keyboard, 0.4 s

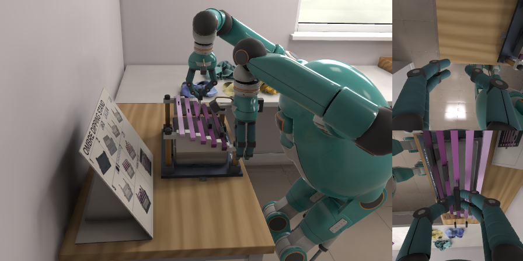R 24 403 1117, -3 98 19, -100 -1 -9, 6, tips 0 -13 145, 12 11 147, -12 11 147. L 120 419 754, 0 100 0, -8 0 100, 27, tips 0 23 146, 12 -22 147, -12 -21 146. Base. Camera 648, 1 44 90, 100 -3 0

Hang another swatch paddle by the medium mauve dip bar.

R> f5 w7 k4 x6
